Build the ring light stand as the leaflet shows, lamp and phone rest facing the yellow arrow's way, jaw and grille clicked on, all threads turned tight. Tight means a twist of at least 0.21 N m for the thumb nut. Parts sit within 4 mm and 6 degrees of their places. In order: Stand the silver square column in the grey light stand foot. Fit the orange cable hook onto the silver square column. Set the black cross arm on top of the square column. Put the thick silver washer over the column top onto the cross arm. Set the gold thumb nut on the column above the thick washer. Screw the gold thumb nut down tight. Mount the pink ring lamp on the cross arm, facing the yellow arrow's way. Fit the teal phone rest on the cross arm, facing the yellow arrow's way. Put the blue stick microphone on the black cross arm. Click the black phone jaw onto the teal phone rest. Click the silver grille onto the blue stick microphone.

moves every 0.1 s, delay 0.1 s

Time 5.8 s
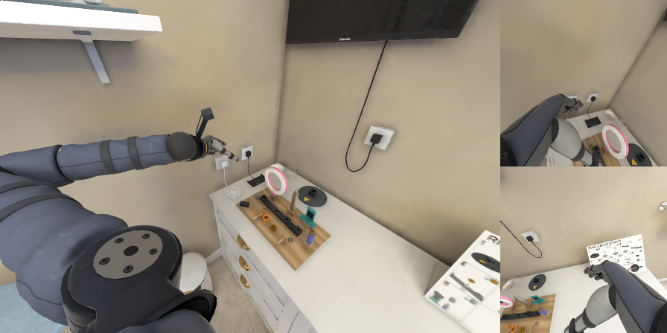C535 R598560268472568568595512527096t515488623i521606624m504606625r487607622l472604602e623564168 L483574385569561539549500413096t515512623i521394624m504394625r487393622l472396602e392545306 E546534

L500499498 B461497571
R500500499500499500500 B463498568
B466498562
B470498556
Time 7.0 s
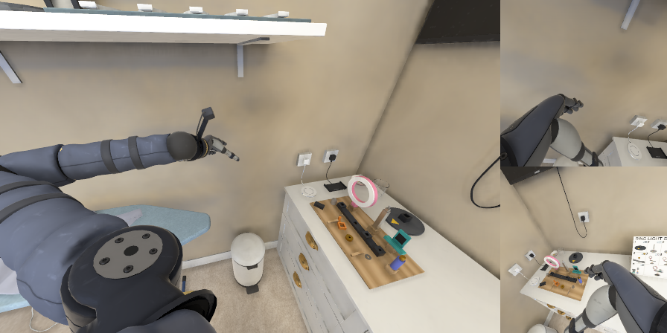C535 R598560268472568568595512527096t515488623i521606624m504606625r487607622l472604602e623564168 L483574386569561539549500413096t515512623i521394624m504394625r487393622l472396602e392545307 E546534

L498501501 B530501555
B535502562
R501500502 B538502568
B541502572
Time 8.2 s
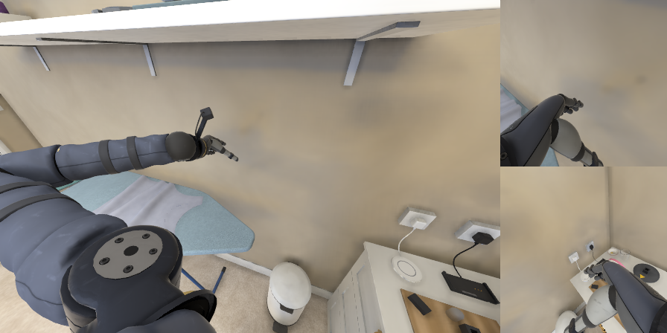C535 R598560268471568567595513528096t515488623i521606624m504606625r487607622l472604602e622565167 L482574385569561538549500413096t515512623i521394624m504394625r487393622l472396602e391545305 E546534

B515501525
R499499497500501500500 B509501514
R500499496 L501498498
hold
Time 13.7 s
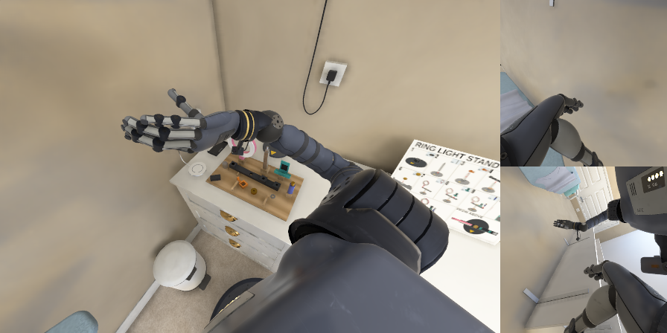C550 R463539318413456525477491403096t515488623i521606624m504606625r487607622l472604602e576602329 L346569220465561571589500545096t515512623i521394624m504394625r487393622l472396602e421540125 E458549

R516518550435499498500
R520526550437499501500
R523532549439500503500
R526537545442502504500
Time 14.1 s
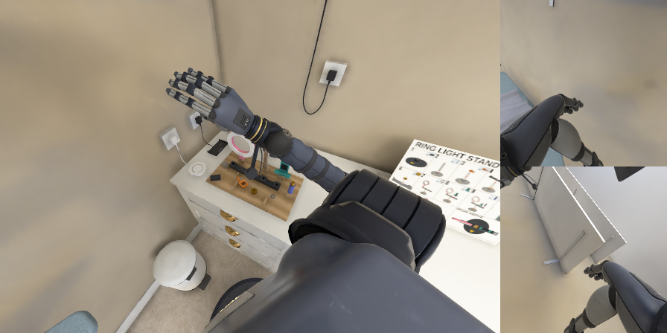C550 R471550341412497547479414454096t515488623i521606624m504606625r487607622l472604602e584610314 L346569220465561571589500545096t515512623i521394624m504394625r487393622l472396602e421540125 E458549

R528541540445503505500
R530544535448505507500
R531544529452506508500e516499466
R532543523457507508500
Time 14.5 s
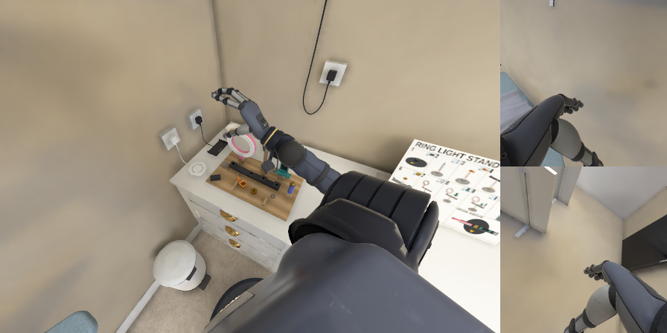C550 R484570358412527540488407535096t515488623i521606624m504606625r487607622l472604602e592612298 L346569220465561571589500545096t515512623i521394624m504394625r487393622l472396602e421540125 E458549

R532541518461508507500
R530538513466508507500
R527534509471508507500e510494478
R524529506475508505500
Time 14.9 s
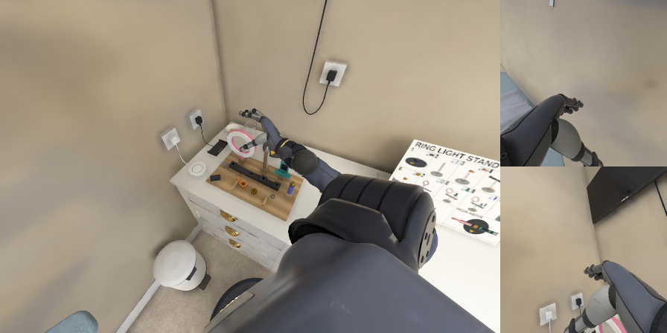C550 R496586364412536532502437578096t515488623i521606624m504606625r487607622l472604602e599610285 L346569220465561571589500545096t515512623i521394624m504394625r487393622l472396602e421540125 E458549

R521524504479507504500
R517518502484506504500
R512513501489505502500
R507508501494503501500
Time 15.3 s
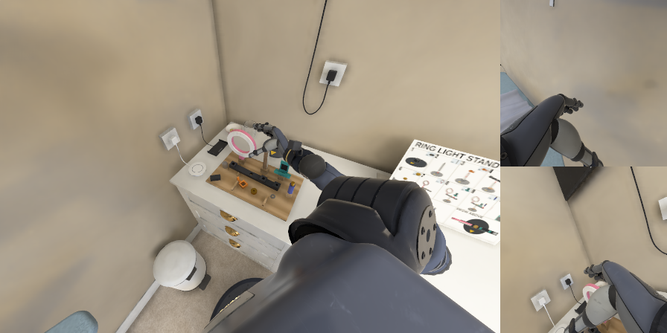C550 R506597366412539528515466593096t515488623i521606624m504606625r487607622l472604602e602607277 L346569220465561571589500545096t515512623i521394624m504394625r487393622l472396602e421540125 E458549

R503503501
R501501500499500500500
hold
hold
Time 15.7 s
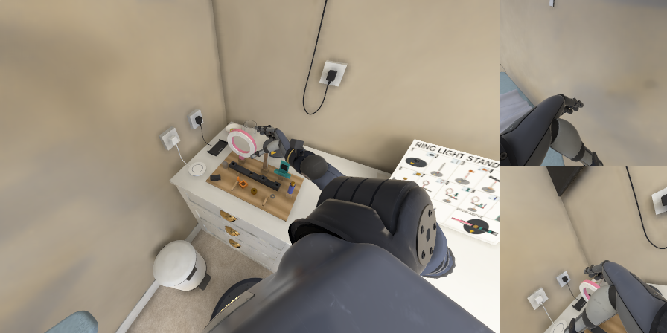C550 R508600366413540528518472594096t515488623i521606624m504606625r487607622l472604602e603607276 L346569220465561571589500545096t515512623i521394624m504394625r487393622l472396602e421540125 E458549

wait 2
Ri501500500r500487501l500497502
Ri502500500m501500500r500460494l502476507
Ri502500500m502500500r502439468l506444494
Rm502500500r503450451l507440465
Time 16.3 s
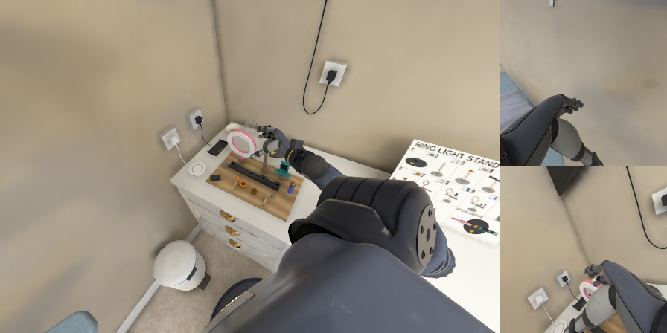C550 R508599366413540528518472594096t515488623i522605624m505606625r487577619l473588609e603607276 L346569220465561571589500545096t515512623i521394624m504394625r487393622l472396602e421540125 E458549

Rr502476458l504463454
Rl501491465
Rr500500494l500501486
Rt500501501i501497501m500498500r500501494l501501495
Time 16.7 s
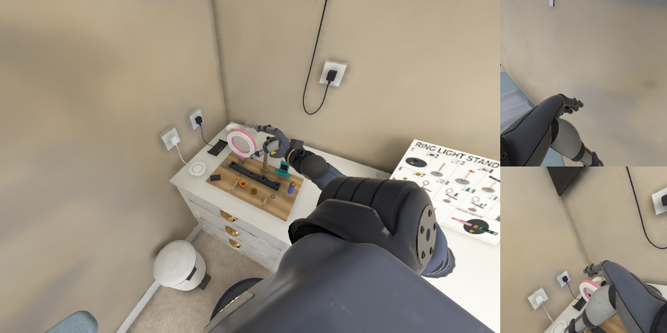C550 R508599366413540528518472594096t515488623i523606624m506606625r490539571l478538562e603607276 L346569220465561571589500545096t515512623i521394624m504394625r487393622l472396602e421540125 E458549

R500501504499501499500t500510501i500487501m500490500e502497506
R501502510498502498500t500512501i500485501m500488500e501498512
R502506521496504495500t500515501i500489500m500488500
R502511532494506492500t500513500i500490500m500488500
